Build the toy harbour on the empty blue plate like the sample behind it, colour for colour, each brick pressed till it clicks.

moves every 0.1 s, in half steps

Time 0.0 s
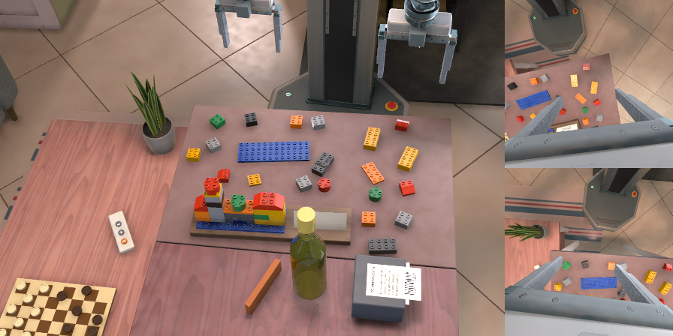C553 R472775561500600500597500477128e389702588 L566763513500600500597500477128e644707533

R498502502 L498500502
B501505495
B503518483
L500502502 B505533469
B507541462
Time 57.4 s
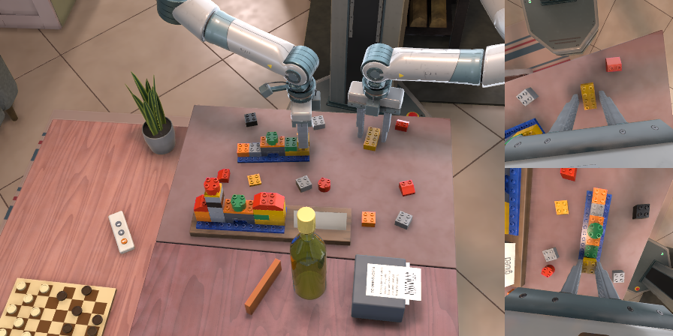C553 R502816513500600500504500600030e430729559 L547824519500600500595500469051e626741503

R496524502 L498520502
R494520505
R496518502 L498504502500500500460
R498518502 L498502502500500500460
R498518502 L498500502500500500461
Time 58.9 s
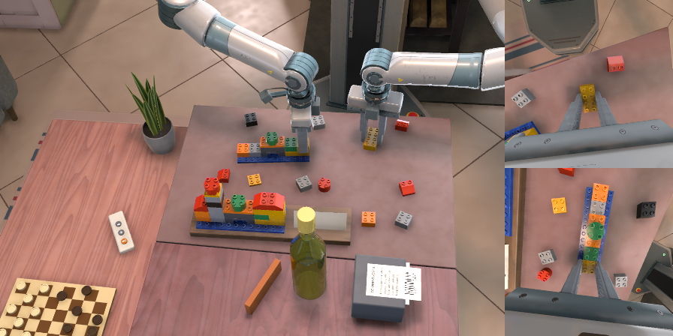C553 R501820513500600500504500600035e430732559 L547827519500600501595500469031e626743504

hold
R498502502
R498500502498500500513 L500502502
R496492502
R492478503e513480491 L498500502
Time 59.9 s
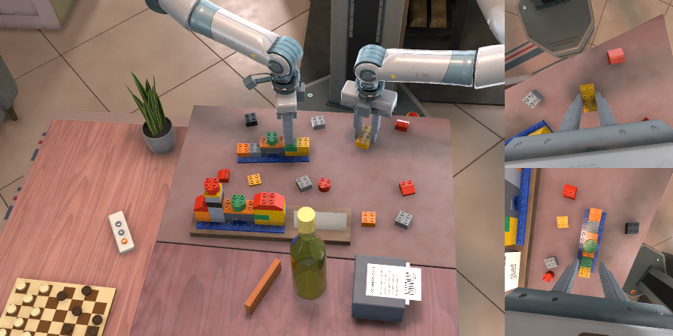C553 R490808515500600499500501600049e421724566 L541823519500600500589500454031e620739502

R387486559502484500500 L390452487500580500500
R393498575502484500500e429494573 L382452485500586500500
R402508588500484500500e431494579 L380454486498590500500
R418514590500486500500 L380462488498590500500
R438520584500488500500 L382468487498590502500
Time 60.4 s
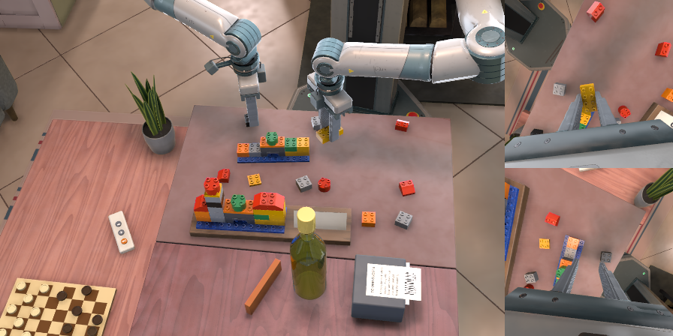C553 R468807531500600500488500599049e402723587 L516812515501600500543500410031e596733500

R460520562 L394482488498580502500
R478518540502496500500 L412492488498566502500e435494508
R490512521 L439504494498546500500
L463508496498528500500
L482510500
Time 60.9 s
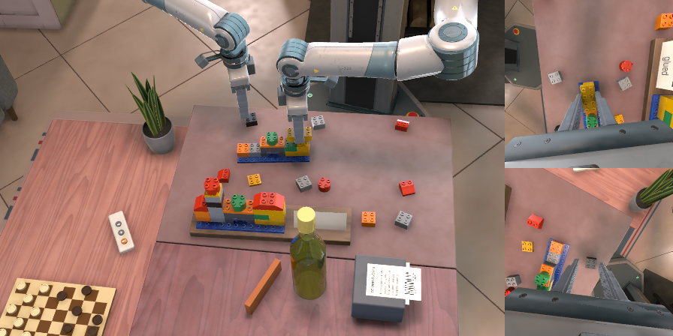C553 R463810540500600500485500599049e397725594 L499810513500600500498500400031e579731502

L492506501500506502500
L498502502
hold
hold
hold
hold
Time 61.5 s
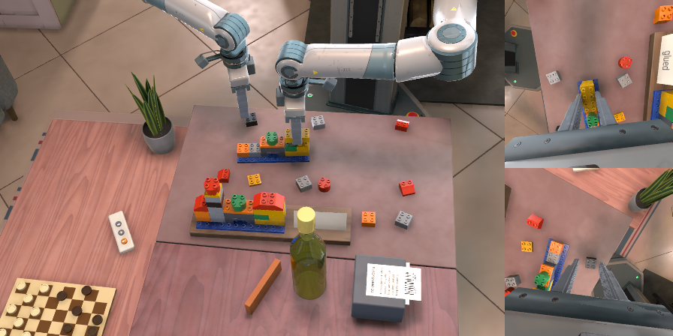C553 R463810540500600500485500599049e397725594 L498811513500600500495500400031e579732502

L498510502
L496520502
L496526502
L496524502
L498522502
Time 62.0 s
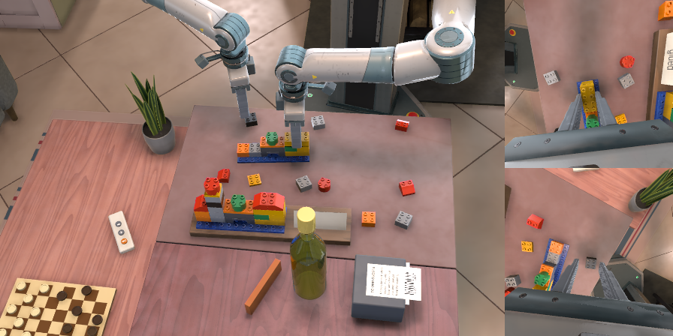C553 R463810540500600500485500599049e397725594 L497814513500600500495500400031e578734502

L498520502
L500526504
L500530504
L500526504
hold
hold
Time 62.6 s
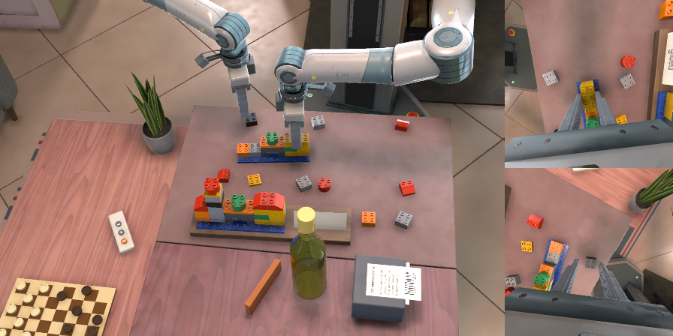C553 R463810540500600500485500599049e397725594 L497815513500600500495500400031e578735503

L500510502
L500496502
hold
L500498502500500500510
L498500504500500500506
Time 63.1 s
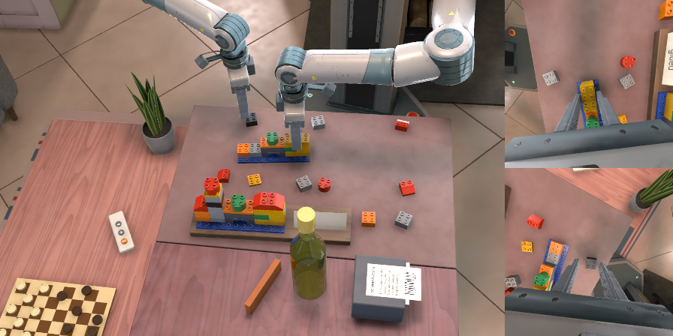C553 R463810540500600500485500599049e397725594 L497815513500600500495500400041e578735502

hold
L498502502
L498500500500500500509
L500488502
L500472502
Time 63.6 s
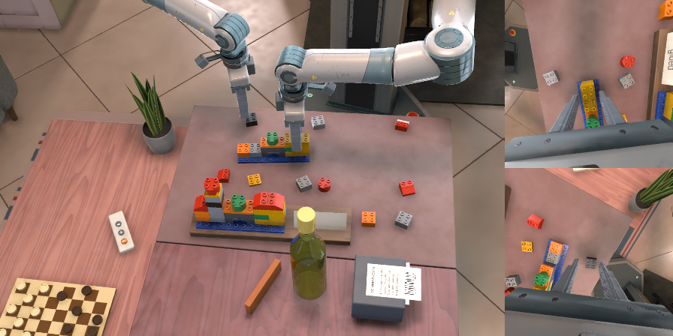C553 R463810540500600500485500599049e397725594 L497815513500600500495500400050e578735503

L508448497
Re510496483 L517436488e535458493
R506500501 L541448472500502498500e557462490
R516498500 L566470453
R538498500 L586500435
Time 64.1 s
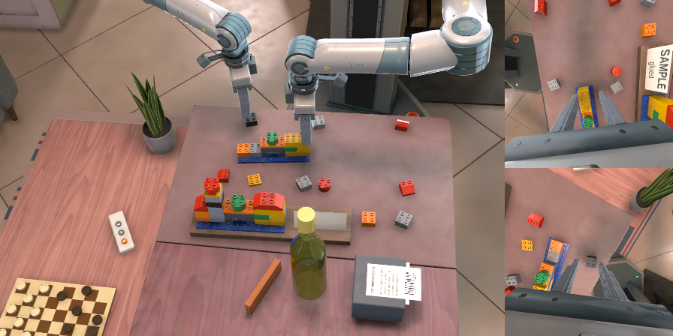C553 R464810540500600500485500599049e397725593 L506804507500600500495500400050e585727501

R562500498 L595516420500502500500
R588508495 L594526410500504500500
R606514496500498500500 L589530405e596514499
R618518495 L582530398500504500500
R620520496 L576530392
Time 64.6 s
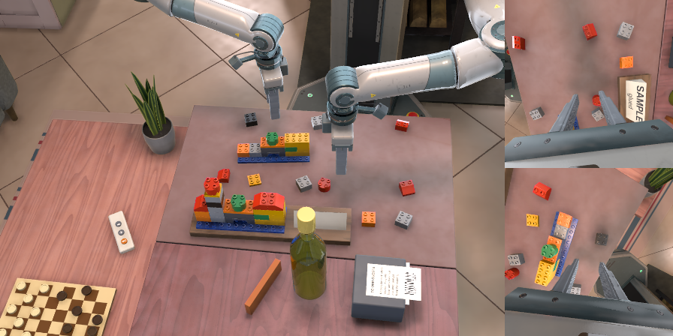C553 R486812538500600500484500599049e408726579 L525809486500600501492501400050e605730500

R622522494e603512400 L565528387
R618522495 L557528384498502498500
R606524496 L547530387498504498500
R588526497 L536532400
R560522498 L523530427
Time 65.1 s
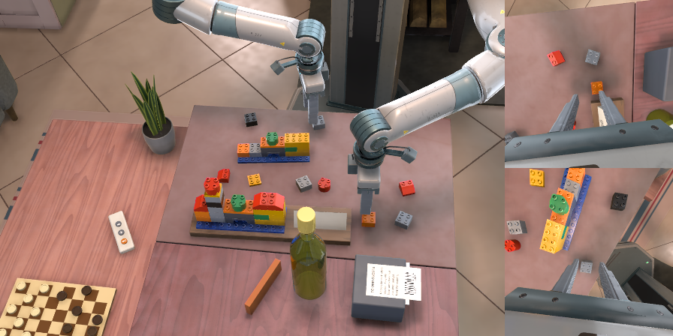C553 R509817537500600501484499599049e427730561 L537816461500600501490501401050e609734500

R534518501 L512522457
R514512503 L504514482
L499506494
R500502502
hold
hold
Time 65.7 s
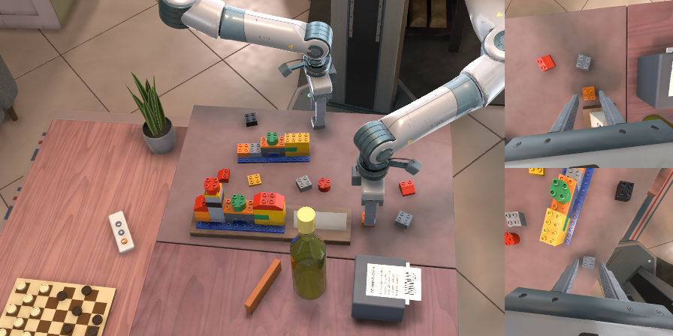C553 R513818536500600500484500599049e431732559 L538818457500600500490500401050e608736500

hold
hold
hold
L498498504
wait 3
R498516502
R498532502
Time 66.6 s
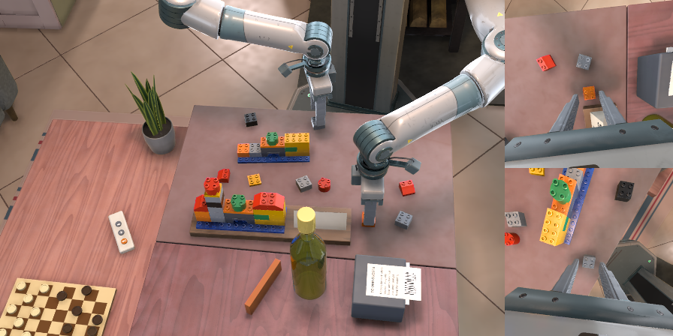C553 R513819536500600500484500599049e431732559 L538818457500600500490500401050e608736500

R498542502
R498540502
R498530502
R498520502498502500500
hold
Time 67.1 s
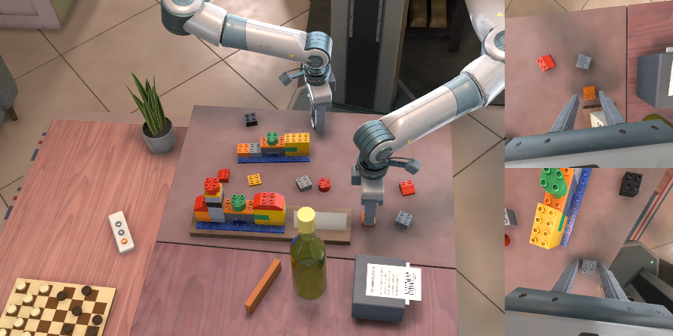C553 R512826536500600500484500599049e431737559 L538818457500600500490500401050e608736500

hold
hold
R498502502500500500460
R498502502500500500460
R498502502500500500460
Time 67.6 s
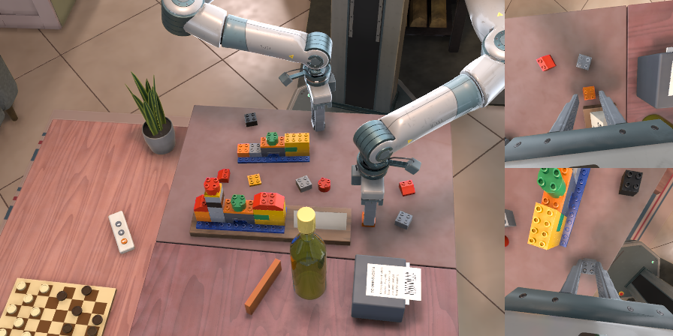C553 R512827536500600500485500599031e431738559 L538818457500600500490500401050e608736500

R498502502500500500490
R498500500500500500490
R494492499500500500490
R483480494
R464462485500504500500
R445446475500508500500
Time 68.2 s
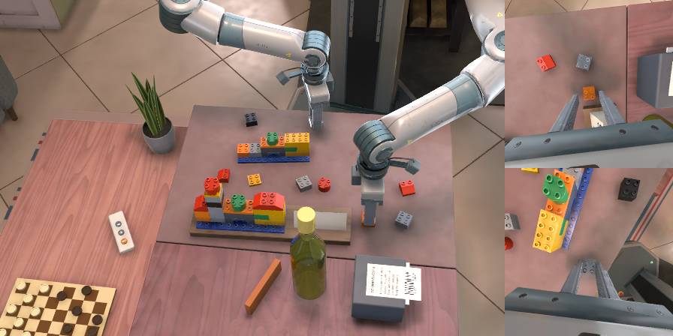C553 R510823535500600500485500599031e429735560 L538818457500600500490500401050e608736500

R424432463500510500500
R409426457500512500500
R399428452500514500500e457448534
R393438450500514500500e463452534
R388458447498516502500
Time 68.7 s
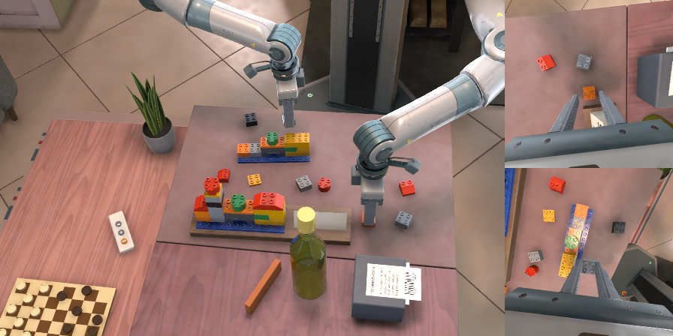C553 R491808525500600500495500600031e417725570 L538818457500600500490500401050e608736500

R388478447498516502500
R401502451498514502500
R418522462500510500500
R445534475500506500500
R469532487
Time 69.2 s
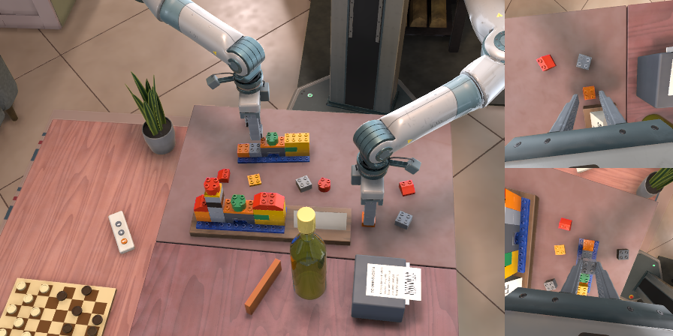C553 R471807516500600501504499600031e410725576 L538818457500600500490500401050e608736500

R485522495498502502500
hold
hold
hold
R500512502 L500516502500502500500e508508503
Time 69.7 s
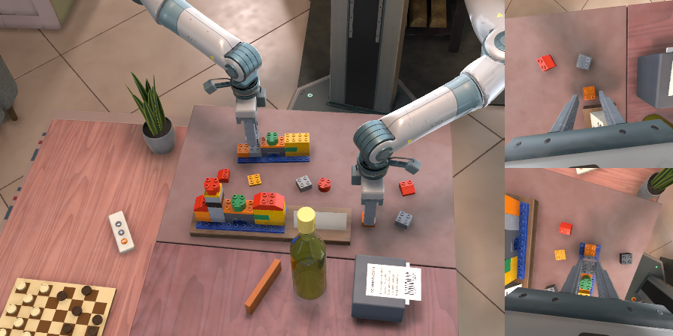C553 R469811514499600500505500600031e410727576 L538818457500600500490500401050e608736500

R500520502 L500532502e506516503
R500528502 L500540502
R500530500 L498538502
R500530502 L498528502
R502528502 L498520502
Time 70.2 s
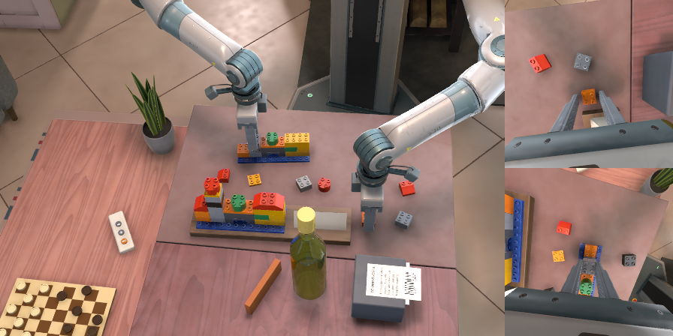C553 R469815514499600500505500600031e411730576 L538825457500600500489500401050e607739501

R502524502
R500520502 L498504502498500500460
R498518502 L498500502498500500460
R498518504 L500500504500500500460
R498520504 L500500502500500500490
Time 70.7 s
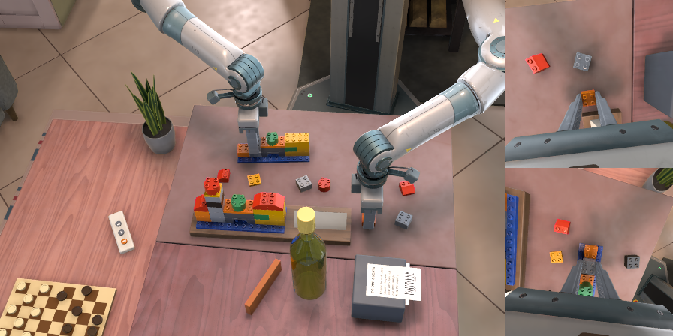C553 R469820514499600500505500600031e411732575 L538826457500600500489500401031e607740501

R496522504500500498500 L498500502500500500490
R496520504 L498500502500500500490
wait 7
L498500500
hold
hold
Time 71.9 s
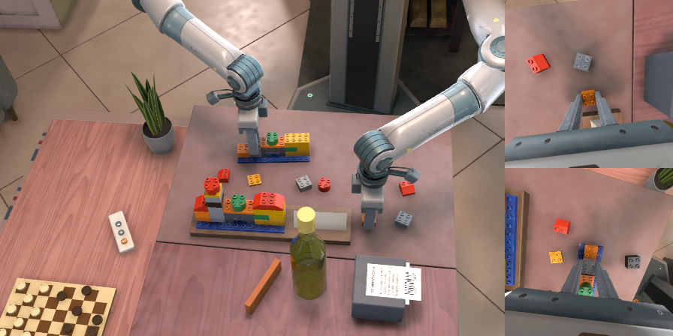C553 R469820514500600500505500600031e411733576 L538826457500600500489500401031e607740501

L498502500
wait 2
R498508504
R498496502
hold
R498500502500500500510
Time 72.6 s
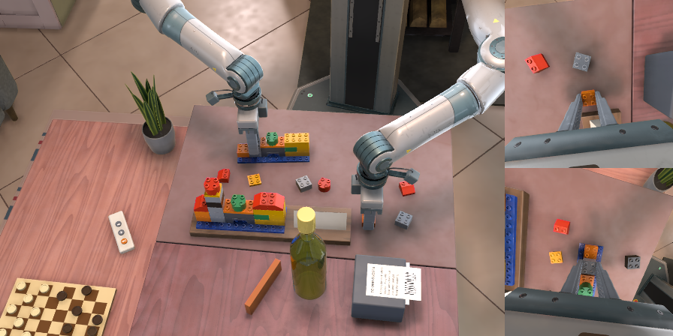C553 R469820514500600500505500600031e411733576 L538827456500600500489500401031e607740501

R500500502500500500506
hold
hold
R498500502500500500513 L498498502
R498492502 L496488504
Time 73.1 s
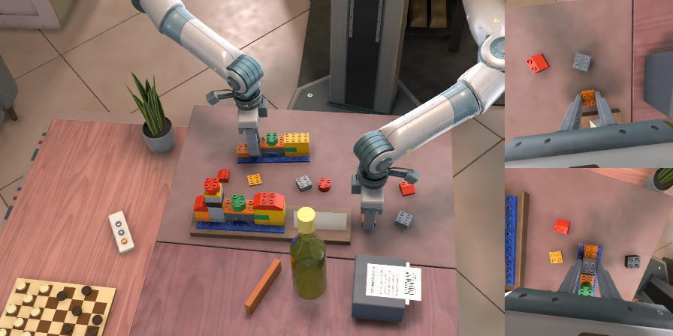C553 R469820514500600500505500600041e411732576 L538827456500600500489500401031e607740501

R496478502e511480487 L495470507
R484460502500496500500 L489440511
R468448499500492500500 L483414516e506456497
R439450496500484500500e502478498 L476390520e502442498
R413460490500478500500e480480524 L468384525e498440498
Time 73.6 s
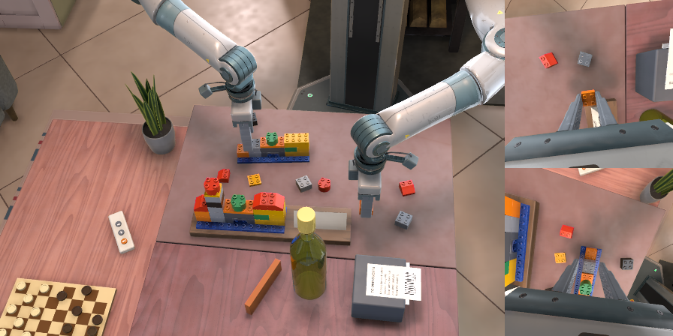C553 R465811513499600500500500600050e408727578 L536812458500600500489500401031e607732500

R388478489500470498500e475490531 L455400535e486452499
R372488486498466498500 L438426546e470468499
R368496485500464500500 L418462562502498500500e458486500
R368500485500466500500 L404490572e442500500
R382504487500468502500 L395508581500496500500e436504502
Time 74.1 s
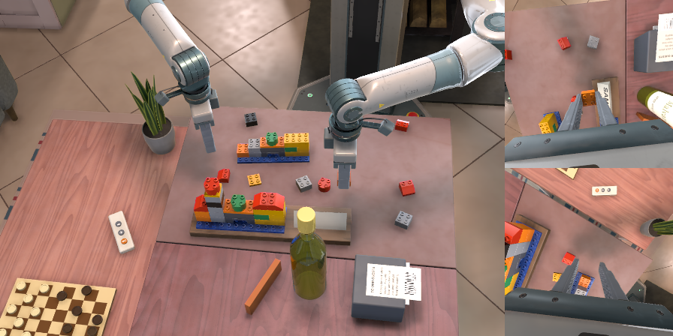C553 R438808510501600500476500597050e401726588 L521798469500600500490500401031e598725500

R401510490498474502500 L392516583
R433512494498482502500 L388516585
R457512496498488500500 L388518585500498500500
L390518583
R492506501 L390518583500496502500e417510518
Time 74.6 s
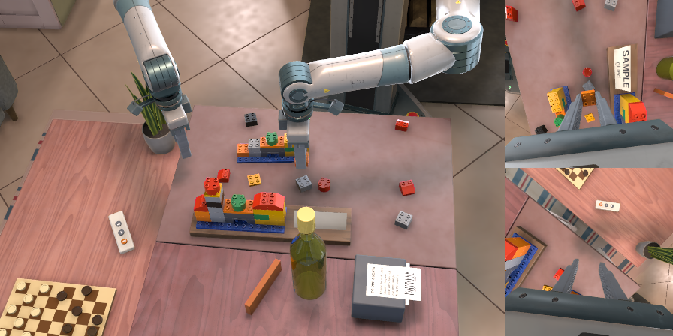C553 R423810508500600500463500593050e399728591 L497801487501600500492500400031e578727503

L390518583
L390518583
L390522583500498500500
L391526581
L401532574500498500500
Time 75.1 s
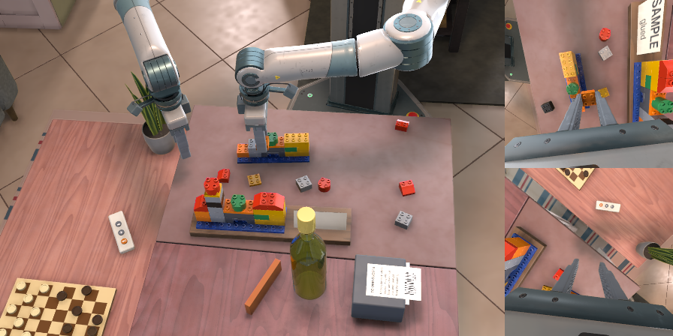C553 R423810508500600500462500593050e399728591 L473805505501600500494500400031e555730510

L418538564500498502500e431524535
L442536546498498502500
L465528528
L483520514
hold
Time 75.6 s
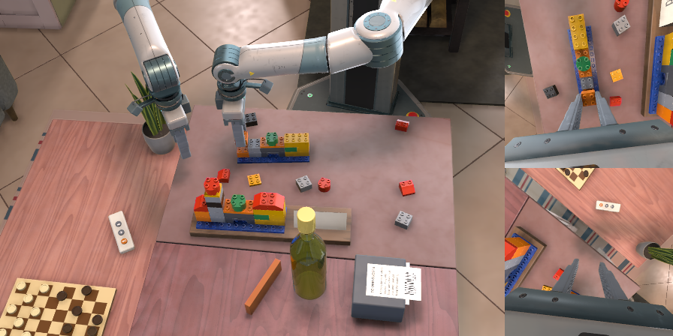C553 R423810508500600500462500593050e399727590 L461812515500600500495500400031e543734517

hold
R498500502
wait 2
L500508500
L500516500
L500522502
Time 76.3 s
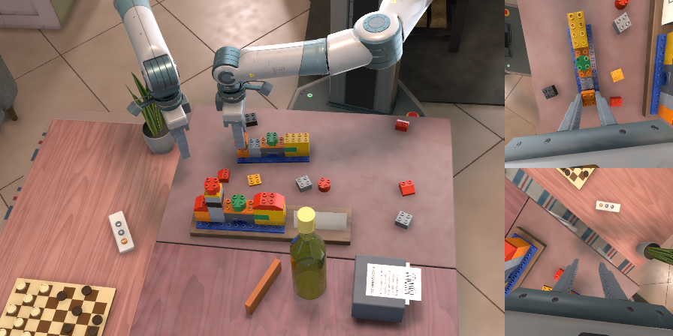C553 R423810508500600500462500593050e399727591 L461814514500600500495500400031e543735517

L498524502
L500524502
L502524502
L502520502
L500518502
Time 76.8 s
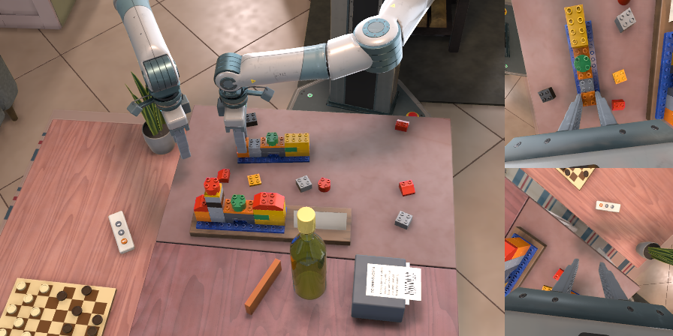C553 R423810508500600500462500593050e399727591 L461819515500600500495500400031e543738517

L498518502
L498518502
L500518502
L500522502
L500520502
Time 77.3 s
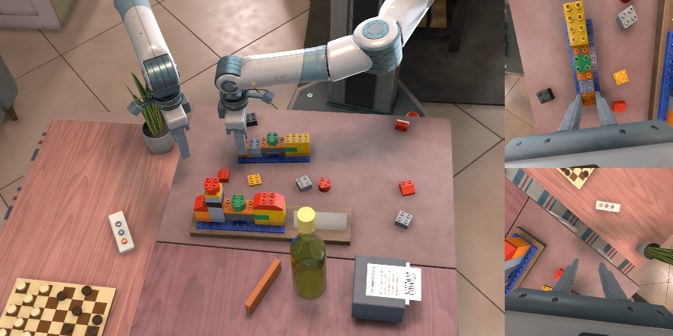C553 R423810508500600500462500593050e399727590 L461820514500600500495500400031e543739518

hold
hold
L498506502
L498496502
hold
L498498502500500500510
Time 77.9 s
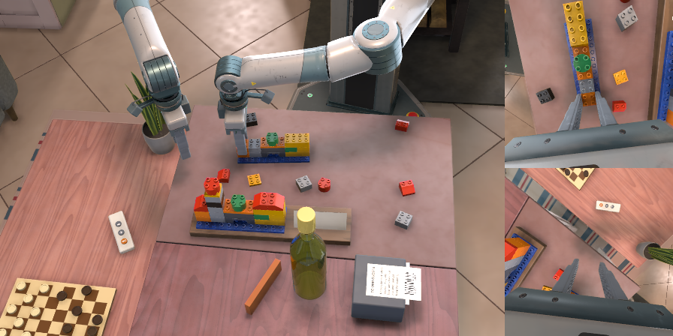C553 R423810508500600500462500593050e399728590 L461820514500600500495500400031e544739518

L498500502500500500506
hold
L498502502
L498500502500500498513
L500490502
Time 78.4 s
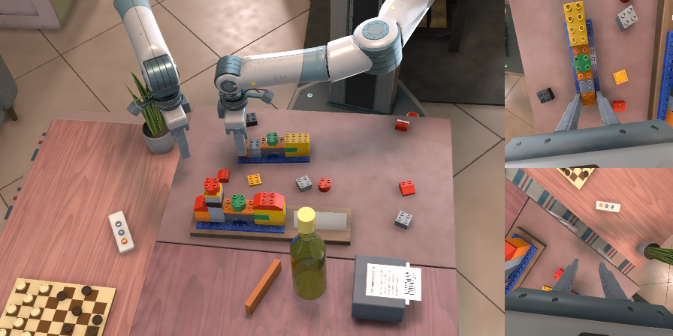C553 R423810508500600500462500593050e399727591 L461820514500600500495500400037e543739518

L502476504500498500500
L513456505500494500500e532468479
R500500502 L531442507500490500500e545458469
R508498499 L559440510500480500500e572456457
R518494496e512494483 L586450516500472500500e595464449
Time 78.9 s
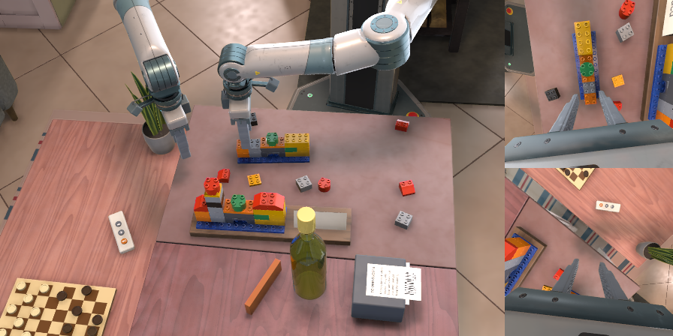C553 R423810508500600500462500593050e399727590 L466810515500600500501500400050e549732514

R543496490e525496463 L610470519500464500500e617474444
R569498483e535496450 L625488522502458498500
R596504475e550498433 L633500523502454498500
R614510469 L637508525502454498500
R625512466500500500500 L637512525502454498500
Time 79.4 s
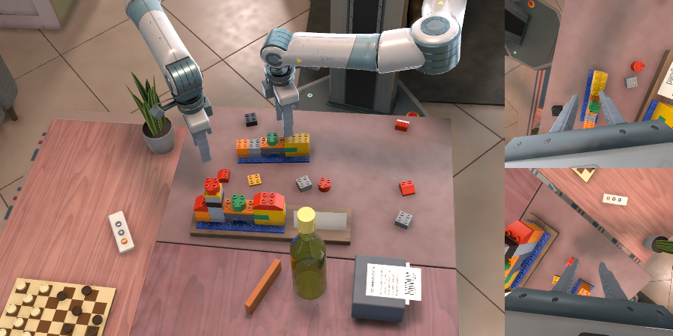C553 R439810503500600500462500593050e405727582 L493807519500600499532499405050e574728504

R629514465 L637514525502454498500
R631514465e584508415 L635516525502454498500
R629514465e590504417 L635518525502454500500
R629514465 L635520525502454500500
R629514465 L637520527502454498500
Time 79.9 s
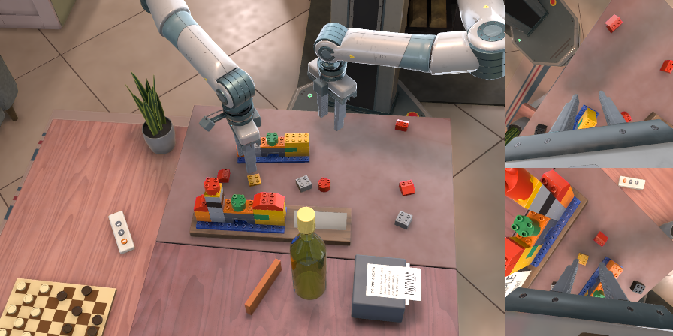C553 R468813495500600500463500593050e421728566 L523810523499600500562500422050e602730500

R631514465 L635520525502456498500e648508514
R627516467 L635520525502456498500e647512524
R614518471 L633518525500456498500e654510531
R594520477 L631518525500456498500
R565520484 L617522523500460498500
